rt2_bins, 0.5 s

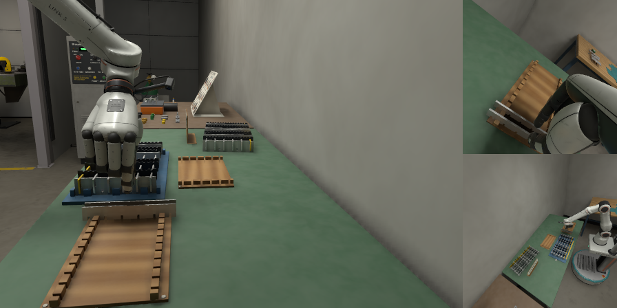R 514 -119 81, 0 1 -100, -20 -98 -1, 1, tips 21 50 176, 22 83 178, 9 62 105, -14 57 94, -30 56 85. Base. Camera 482 -863 344, 33 91 -26, 94 -34 2

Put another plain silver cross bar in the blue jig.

0 127 108 119 129 128 130 253 128 128 128 128 128 128 128 128 128 128 128 128 128 128 128 128 128 128
